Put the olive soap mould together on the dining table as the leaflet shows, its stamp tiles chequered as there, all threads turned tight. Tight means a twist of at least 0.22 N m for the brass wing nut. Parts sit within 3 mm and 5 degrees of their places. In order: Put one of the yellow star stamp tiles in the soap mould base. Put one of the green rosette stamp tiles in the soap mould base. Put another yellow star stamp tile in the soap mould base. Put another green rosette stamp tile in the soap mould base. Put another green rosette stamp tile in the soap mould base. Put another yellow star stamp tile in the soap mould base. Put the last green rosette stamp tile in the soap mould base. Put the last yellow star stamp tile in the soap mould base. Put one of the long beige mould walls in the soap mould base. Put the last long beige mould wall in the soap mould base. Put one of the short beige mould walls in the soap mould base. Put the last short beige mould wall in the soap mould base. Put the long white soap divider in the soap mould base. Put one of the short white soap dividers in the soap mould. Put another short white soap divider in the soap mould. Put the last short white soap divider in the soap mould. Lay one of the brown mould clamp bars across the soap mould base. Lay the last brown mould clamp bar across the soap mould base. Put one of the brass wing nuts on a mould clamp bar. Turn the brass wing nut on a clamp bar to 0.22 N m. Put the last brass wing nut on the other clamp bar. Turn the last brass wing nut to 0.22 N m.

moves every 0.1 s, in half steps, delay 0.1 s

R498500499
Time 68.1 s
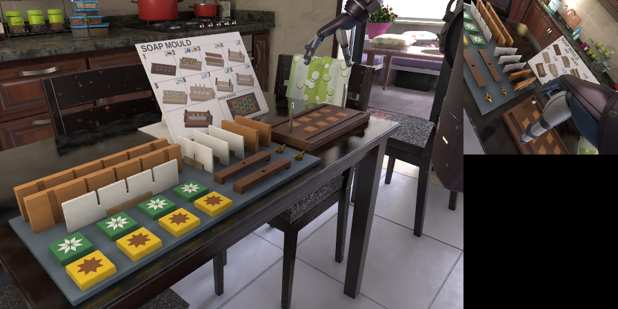C525 R558542473500600500406500535081t513490603i518589604m503590605r489590602l476588586e626465432

R498494499
R499480498e501484502
R499464498e501466502
R499452496e500456500
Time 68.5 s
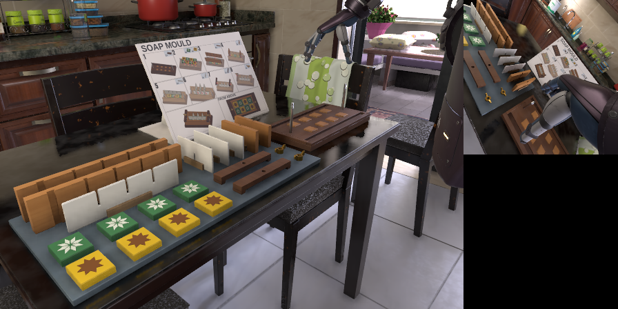C525 R558539473500600500406500535081t513490603i518589604m503590605r489590602l476588586e626464432

R497446497e503456497
R498450499e502460499
R500460500e501462502
R499462498e501462504
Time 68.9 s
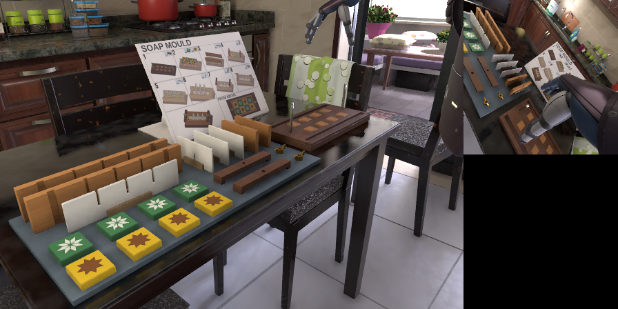C525 R558528473500600500406500535081t513490603i518589604m503590605r489590602l476588586e626454431

R498466499e500462506
R498478499e498474507
Re499490504
hold
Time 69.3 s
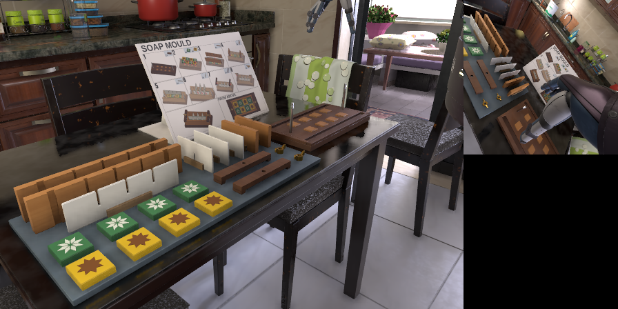C525 R558523473500600500406500535081t513490603i518589604m503590605r489590602l476588586e626446432

hold
hold
hold
B501498505
B502492519
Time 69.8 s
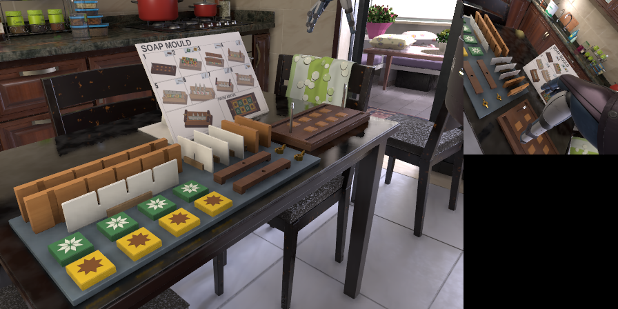C525 R558523473500600500406500535081t513490603i518589604m503590605r489590602l476588586e626446432

B504484536
B506477550
B508473559
R496502499 B508472563
